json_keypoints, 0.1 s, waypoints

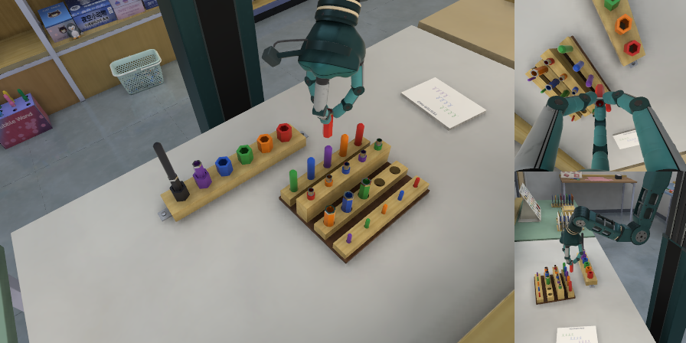R 427 -75 148, 1 0 -100, -46 89 0, 11, tips 0 -15 152, 12 7 152, -11 6 152. Camera 746 -411 546, -56 31 -77, 59 80 -11
{"arm": {"points": [426.7, -75.4, 267.8, 434.5, -89.1, 147.9, 420.5, -61.8, 147.8], "thumb": [0.0, -14.7, 151.7], "index": [11.6, 6.7, 151.9], "middle": [-11.1, 6.4, 152.1]}}

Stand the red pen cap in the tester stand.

{"arm": {"points": [399.2, -81.8, 265.4, 402.1, -91.8, 145.5, 395.8, -72.8, 145.4], "thumb": [0.0, -4.7, 146.7], "index": [-1.5, -0.8, 143.8], "middle": [2.0, -1.1, 144.1]}}
